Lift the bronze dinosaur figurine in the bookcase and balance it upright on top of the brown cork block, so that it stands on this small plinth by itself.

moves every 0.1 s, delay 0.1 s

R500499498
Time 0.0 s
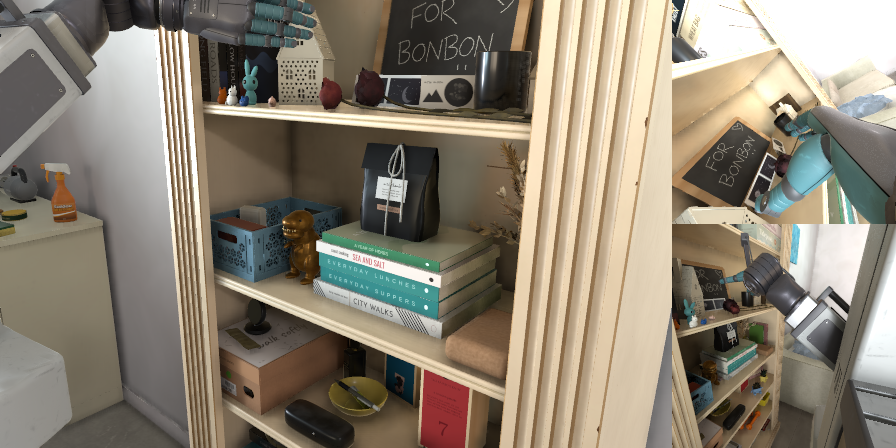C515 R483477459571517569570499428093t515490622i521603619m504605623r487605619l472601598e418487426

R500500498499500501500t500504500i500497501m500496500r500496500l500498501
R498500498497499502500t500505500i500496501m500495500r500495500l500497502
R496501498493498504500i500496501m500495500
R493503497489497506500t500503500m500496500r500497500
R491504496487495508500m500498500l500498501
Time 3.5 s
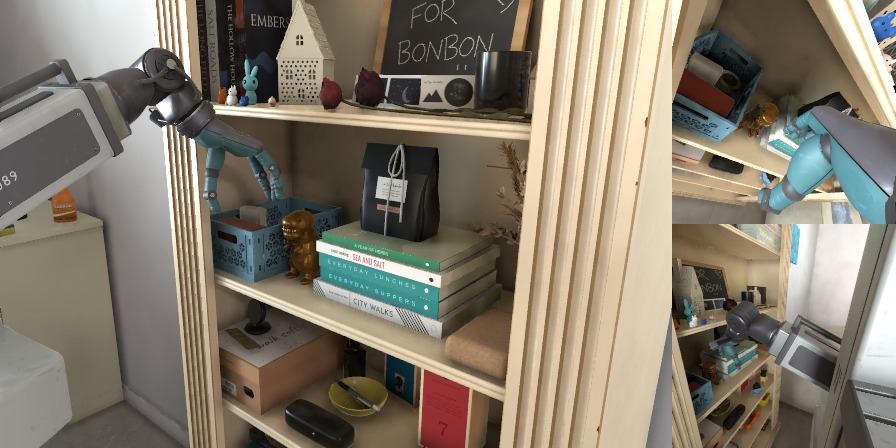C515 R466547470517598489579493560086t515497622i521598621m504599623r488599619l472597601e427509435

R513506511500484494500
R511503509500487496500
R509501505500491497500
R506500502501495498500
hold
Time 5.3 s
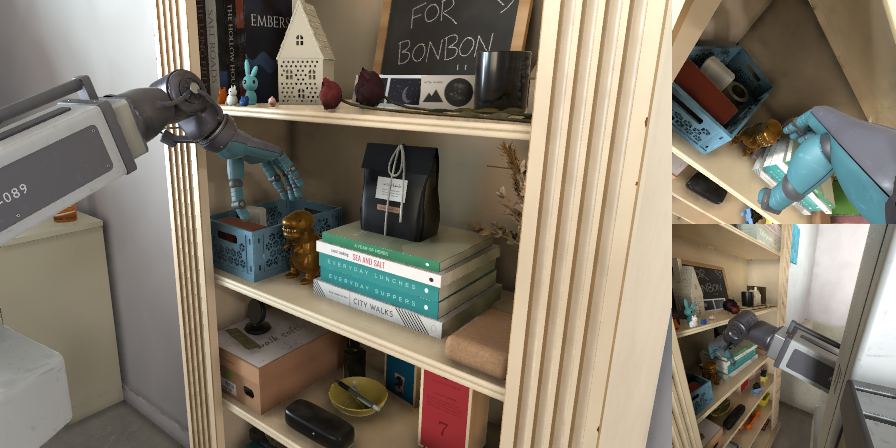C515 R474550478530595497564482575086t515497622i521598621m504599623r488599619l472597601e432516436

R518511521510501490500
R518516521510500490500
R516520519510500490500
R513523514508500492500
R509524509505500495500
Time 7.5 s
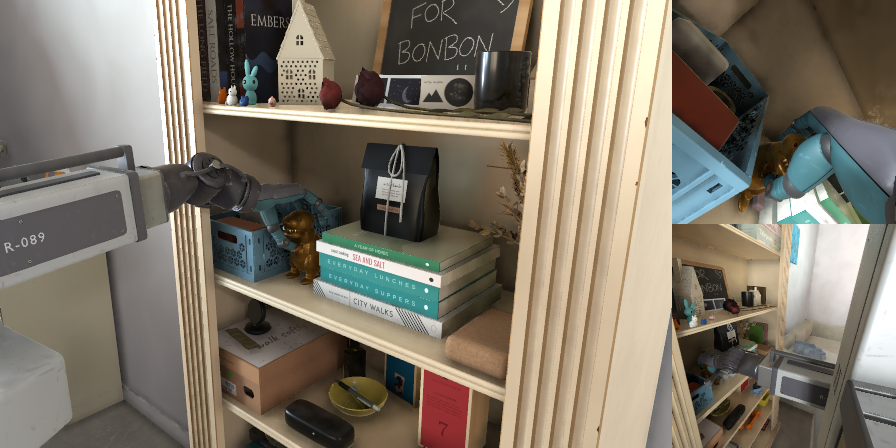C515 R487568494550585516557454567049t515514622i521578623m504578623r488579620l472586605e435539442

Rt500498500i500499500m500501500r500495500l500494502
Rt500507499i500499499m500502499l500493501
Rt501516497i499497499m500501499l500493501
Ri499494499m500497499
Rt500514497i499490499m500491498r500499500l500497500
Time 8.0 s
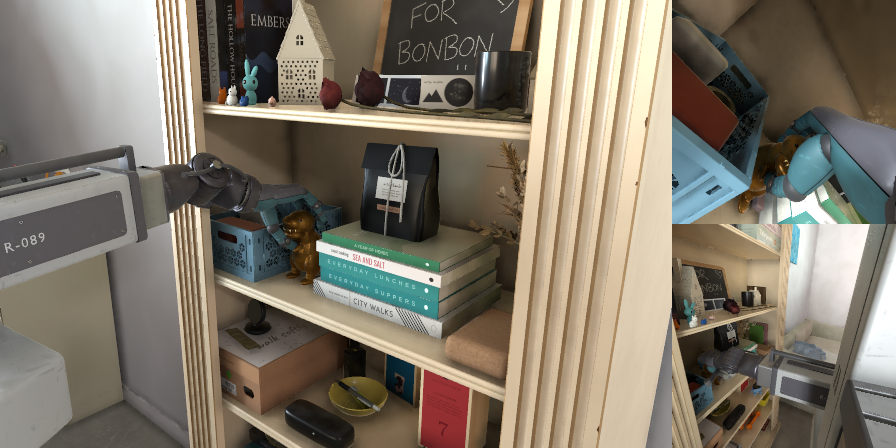C515 R487568494550585516557453567041t516518621i521573623m504575623r488571620l472573608e436539442

Rt499512498i500489499m500490498r500495500l500495500
hold
hold
Rt499513498r500497499
R500499499500500500500t499511499i499494499m501493499
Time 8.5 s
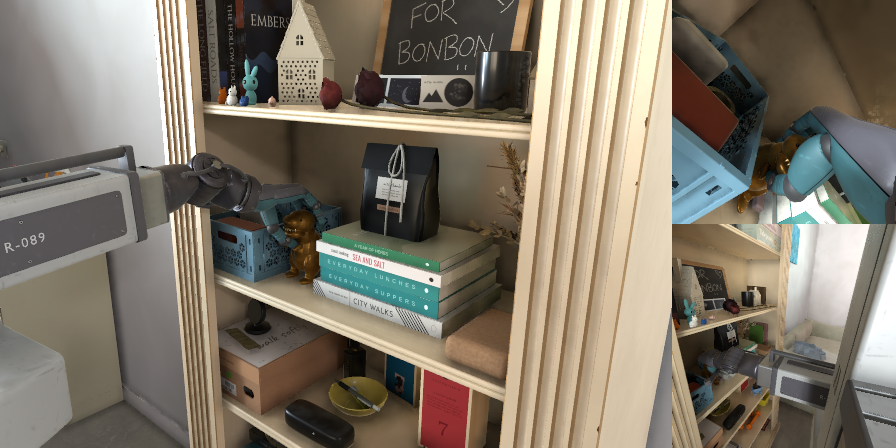C515 R487568494550585516557453567039t516518621i521570623m503573623r487567620l472568608e436539442

Rt498508499i499495499m501494499
R500497498r500499500
R499494497
R497490495
R496487495
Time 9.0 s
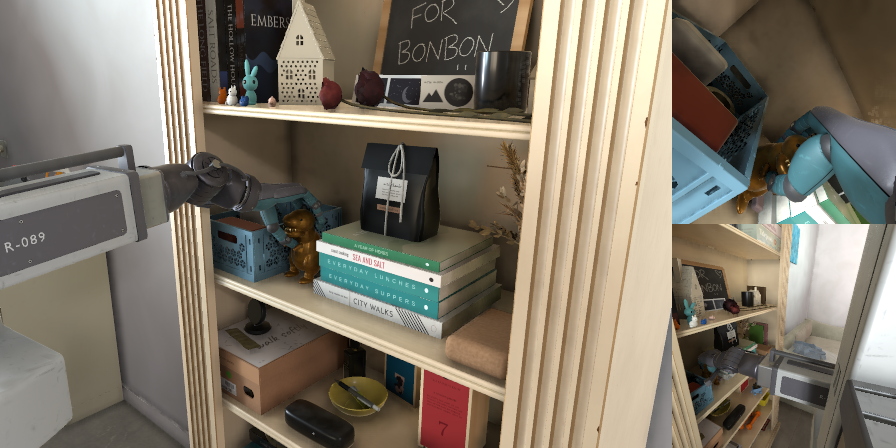C515 R487567493550585516557453567040t515517621i521571623m503573623r487567620l472568608e435538442

R496485494t499510498m501493498
R496485494t499512498i500494499r501498499
R497488495t499513498i500493499m501492498r501497499
R498492497t499514498i499492499
R499495498i499493499r500498500
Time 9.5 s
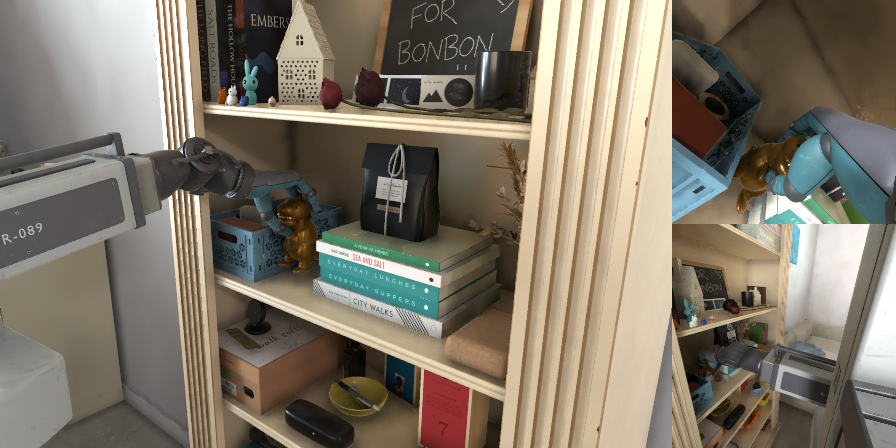C515 R485561491550585516557453567039t515517621i522570623m504573623r488567619l472568608e433533440

hold
hold
hold
R499496496500501501500
R496494493499502502500
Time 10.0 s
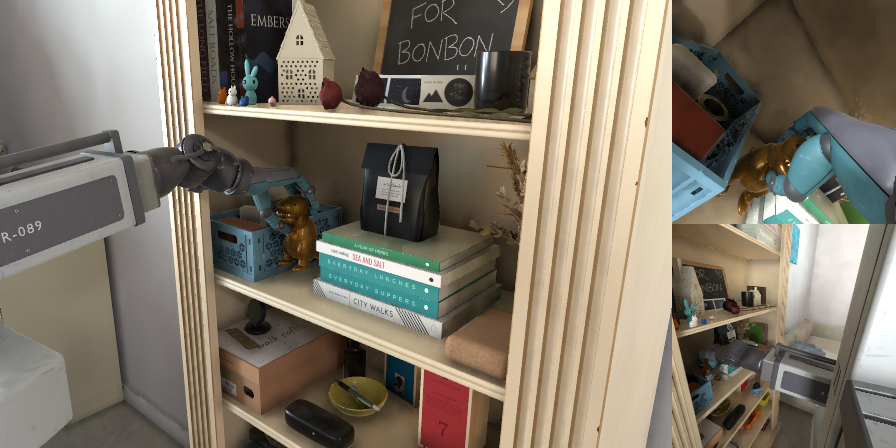C515 R485560491550585516558454567039t515517621i521570623m504573623r487567620l472568608e433533440

R492490489497504504500
R489487485496506506500
R485484481495508508500
R481482477494509510500
R478480474493510512500
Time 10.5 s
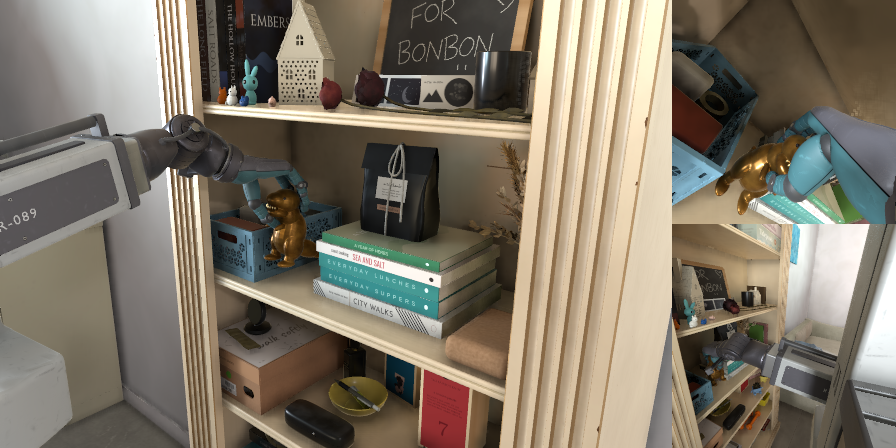C515 R479555484542591506569464563039t515517621i521570623m504573623r487567620l472568608e428523438

R478480471493511512500t501514498r500497499
R482482470493511511500
R488484470493511508500
R499488471494511505500
R508492472495512502500
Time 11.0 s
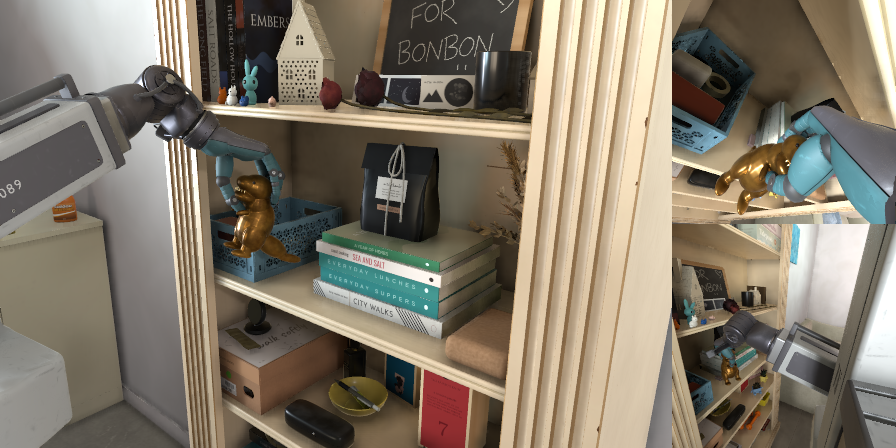C515 R469547469524596489584485551039t515517621i521570623m504573623r487566619l472568608e424511435

R518495473496512499500
R525497473497511497500
R532499471497509495500
R536499470497508494500
R538499468498508495500
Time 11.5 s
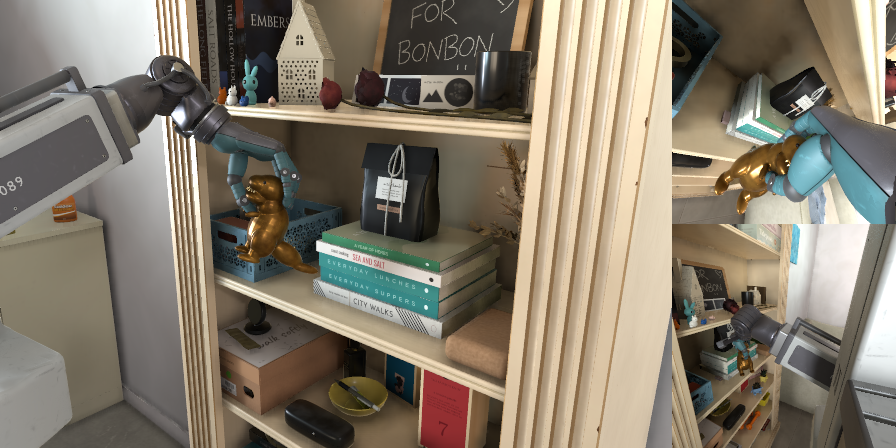C515 R481546454525594478592484535039t516517621i521570623m504573623r487566619l472568608e433511431

R538498468499506495500
R538498467499505496500
R538499465499504496500
R538499464499502496500
R538498464500501496500
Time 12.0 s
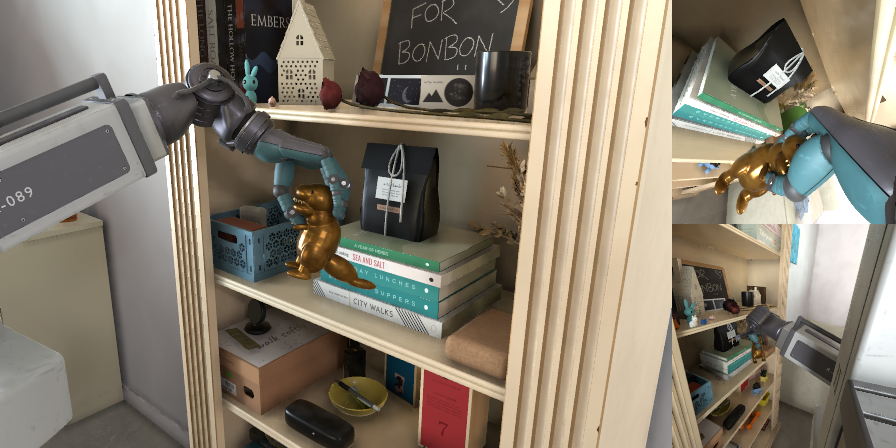C515 R501546437529592474594478526039t516517621i521570623m504573623r487566619l472568608e446513420

R538498465501499496500t499513498m501491498r501498500
R538499466501497495500
R540499468503493494500
R540499472505489494500
R538500478506486493500
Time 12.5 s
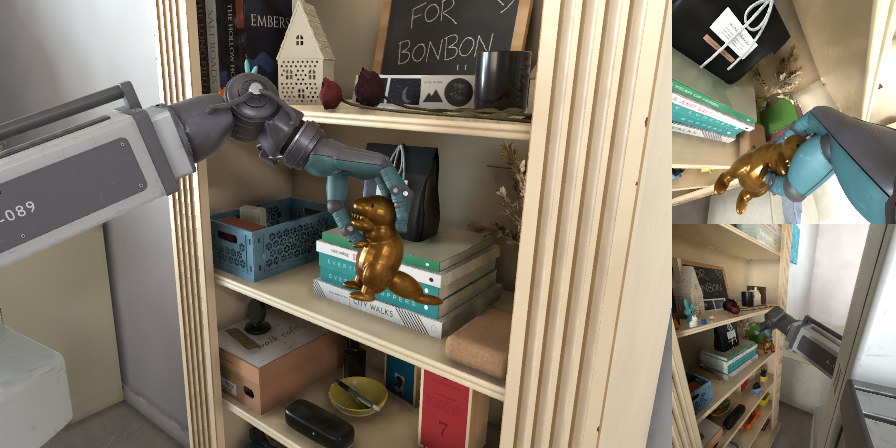C515 R522546420538590479590470532039t516517621i522570623m504573623r488567620l472568608e461516403

R533500485506484493500
R528501489506483493500
R526503491506482494500
R524505492505482495500
R523506494504483496500
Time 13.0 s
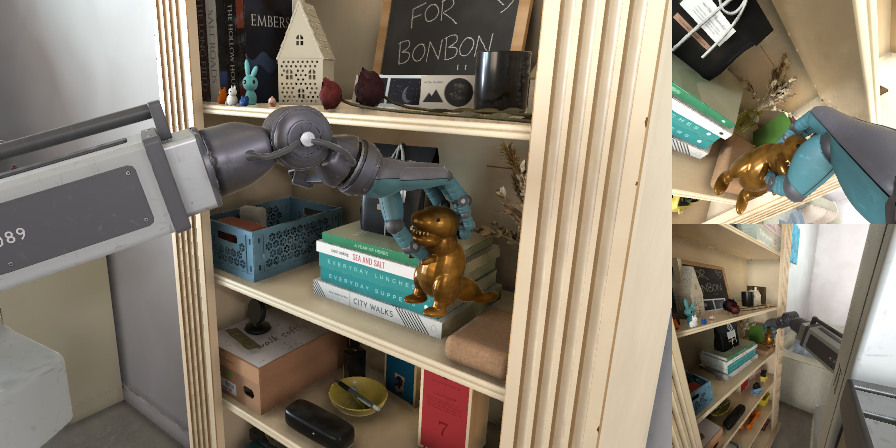C515 R538548415550587501573457553039t515517621i522570623m504573623r488567620l472568608e473522386

R522507497503485497500
R521508499502487497500
R519507503502490498500
R517506507502493499500
R512504507501496499500
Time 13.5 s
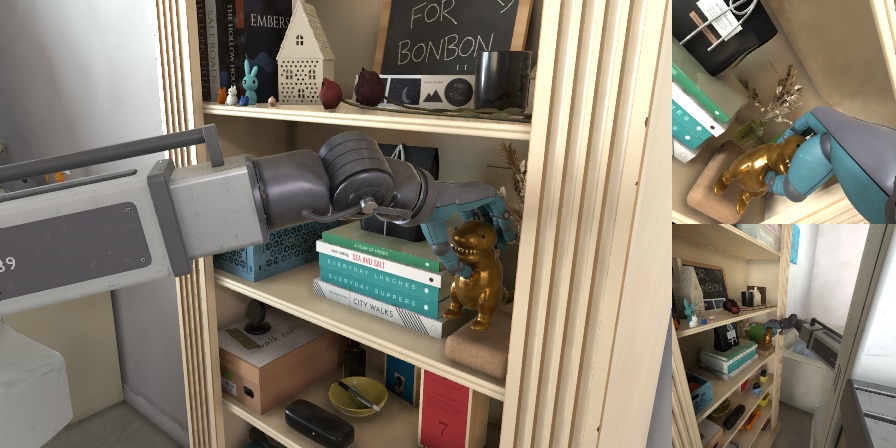C515 R549552416552584516557452567039t515517621i522570623m504573623r488567620l472568608e487527380

R507503504
hold
R501499500
R500498499
hold
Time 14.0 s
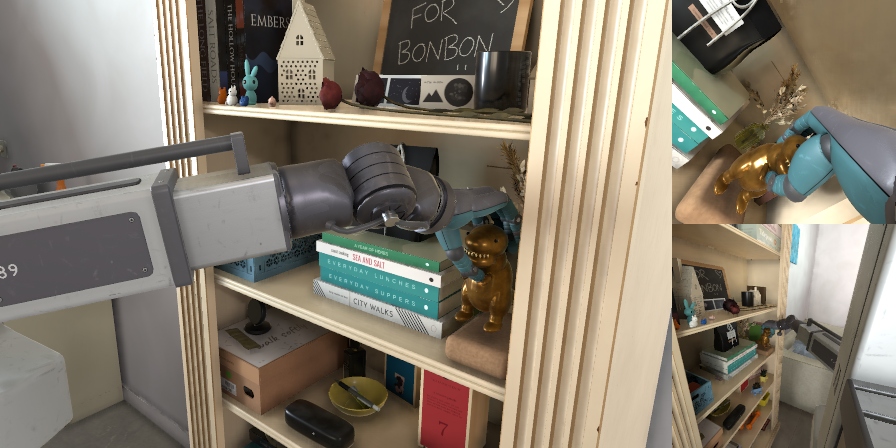C515 R552553418552584517555452568039t515517621i522570623m504573623r488567620l472568608e489528381

hold
R501500498
R501503497500500499500
R502506497499501498500
R502508497
R502508498499500499500
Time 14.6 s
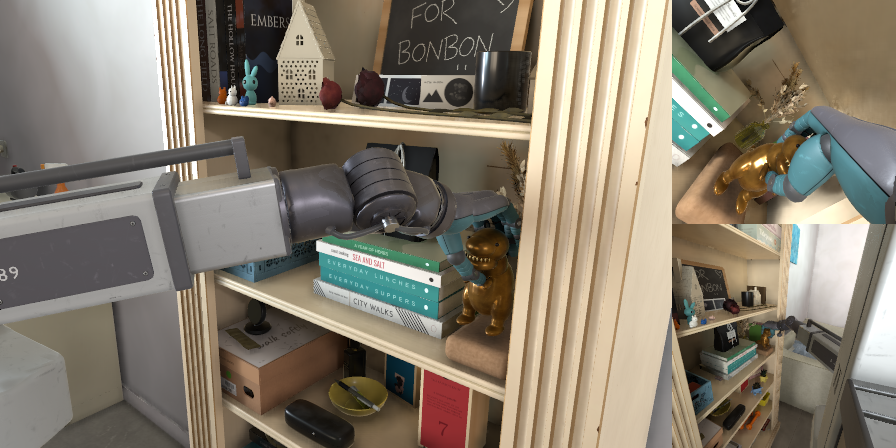C515 R553555418553583516555451568039t515517621i522570623m504573623r488567620l472568608e489531381

R501506498
R500504498
R500502498
hold
R500499498
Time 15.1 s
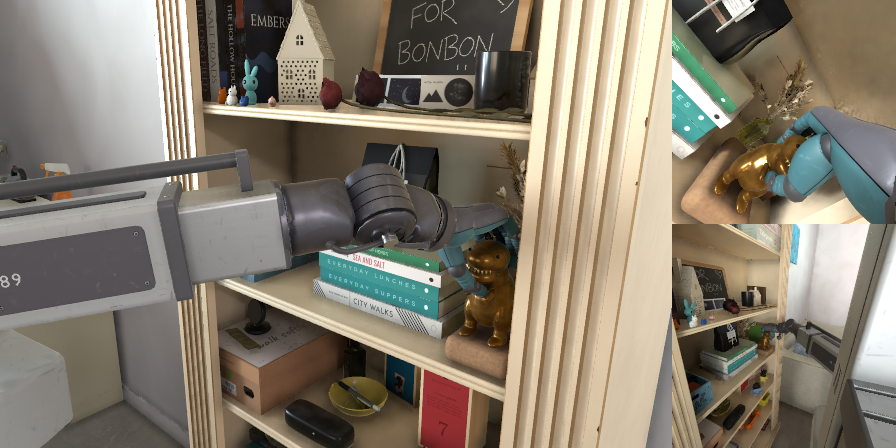C515 R553559417554583516554452569039t515517621i522570623m504573623r488567620l472568608e489533381

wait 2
R500500499t500510499i499495499m500493498
Rt500503500i500498500m500498500r500499500
Rt500499500i500501500m500501500r500501500
Rl500501500
Rt500499500i500501500r500501500l500502500
Rt500499500i500501500m500500499r500501500
Rt500497500i500503500m500503500r500503500l500504500
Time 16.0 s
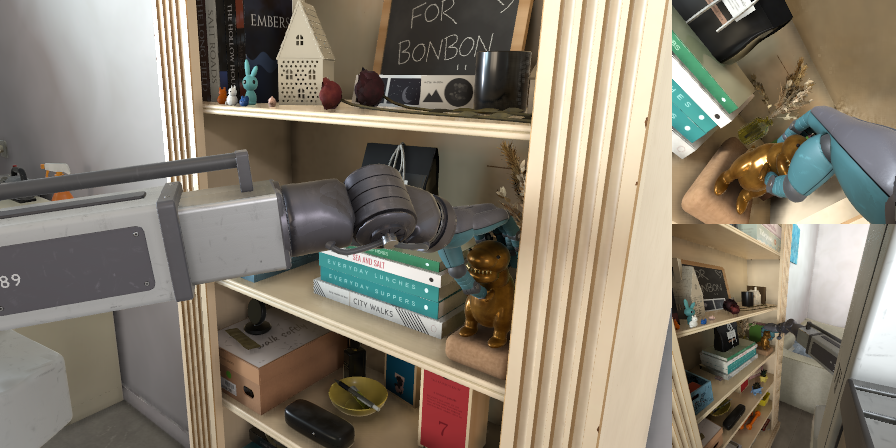C515 R553559417554583516554452569043t516516622i522571623m504575624r487568620l472569608e489533381

Rt500493500i500510500m501509499r501507499l500508499
Rt499490500i499515500m500512500r500512499l500513498
Rt499490500i499514499m500512499r500515500l500517496
Rt500491500i499511499m500510500r500518500l500514496
Rt500491500i500510498m500510500r500514500l500512496
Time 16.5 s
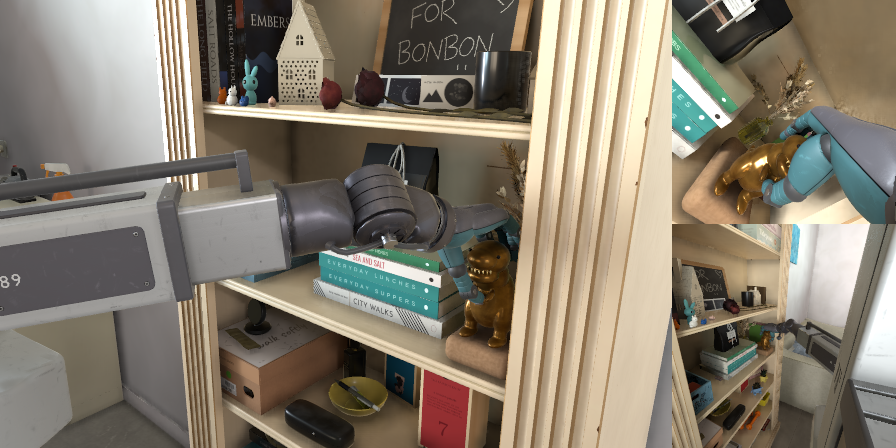C515 R553559417554583516554452569067t515505622i521586623m504587623r487581620l472583606e489533381

Rt500491500i500509498m500509500r500511500l500509496
Rt500495500r500508500
hold
Rt500501500
hold
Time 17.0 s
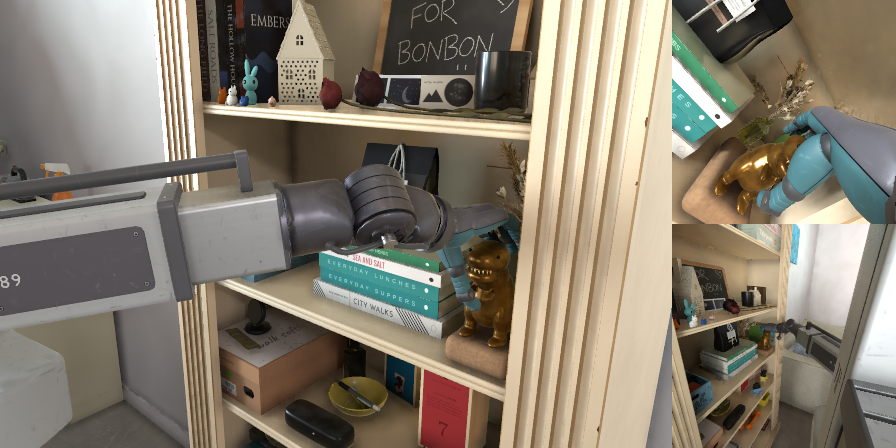C515 R553559417554583516554452569088t515495622i521598621m504599623r488600620l472597601e489533381

hold
R500499498
R499496497
R497491497
R493483496
R489476494
R483470489499500501500
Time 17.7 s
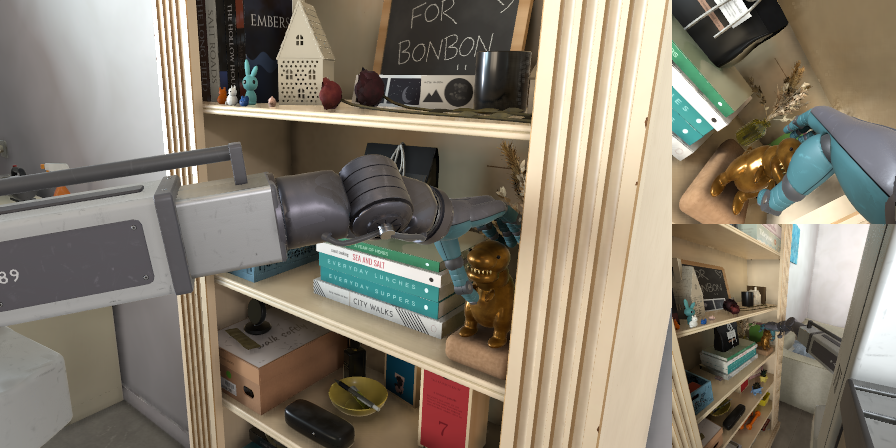C515 R551554416554583516554452569088t515496622i521598620m504599623r488600620l472597601e487527380

R477468485498500502500
R471470481497500503500
R469476479497500504500
R472481481497500504500
R477484483497500503500
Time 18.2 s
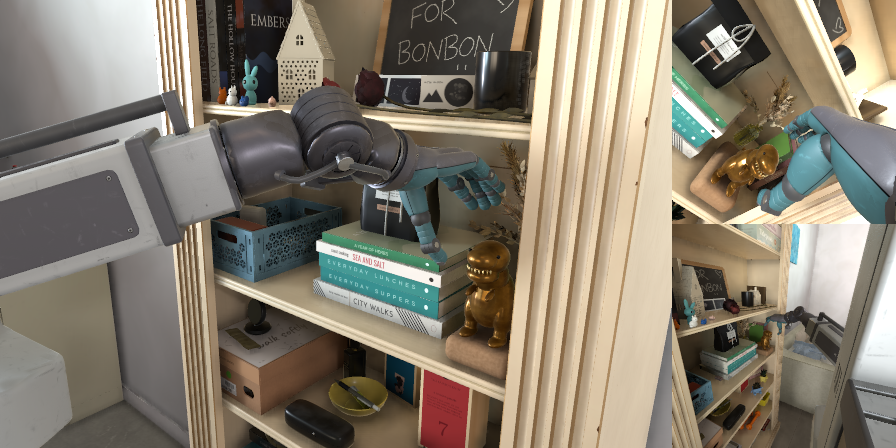C515 R537539408550586512557457570088t515496622i521598620m504599623r488600620l472597601e474514374

R484489488497500502500
R490493492
hold
R500499498500500501500
hold
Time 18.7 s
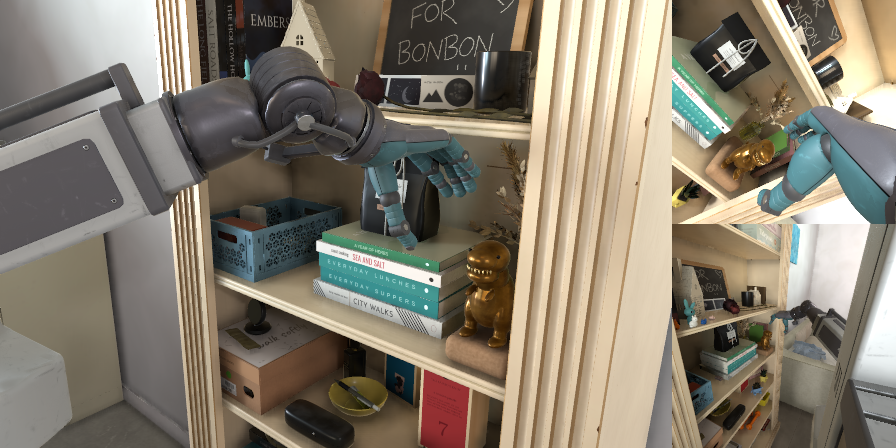C515 R530535404548587509558461572088t515496622i521598620m504599623r488600620l472597601e470510372

R500500498
hold
hold
hold
hold
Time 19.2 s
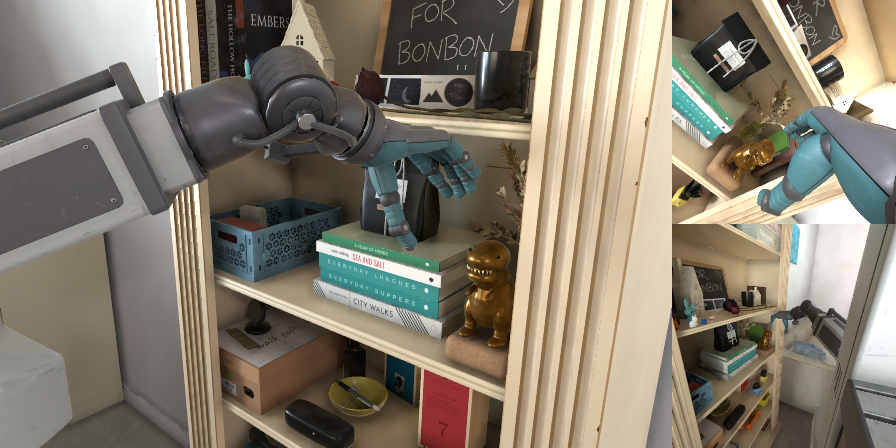C515 R530535404548587509558461572088t515496622i521598620m504599623r488600620l472597601e470510372

hold
hold
hold
hold
hold
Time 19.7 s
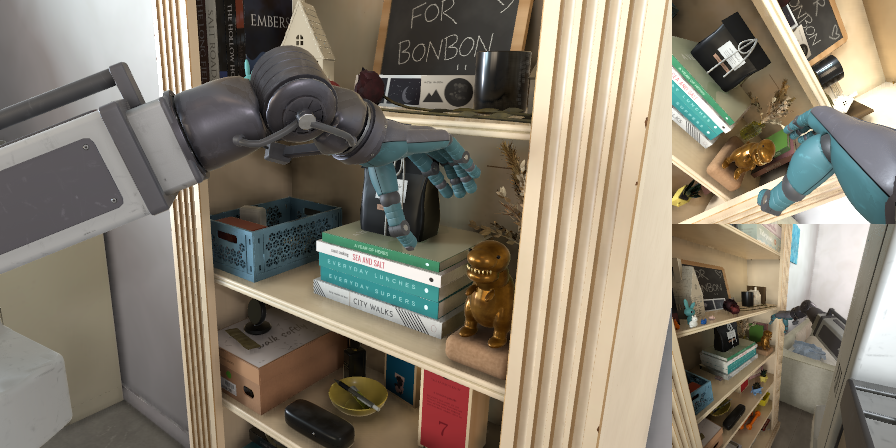C515 R530535404548587509558461572088t515496622i521598620m504599623r488600620l472597601e470510372

done
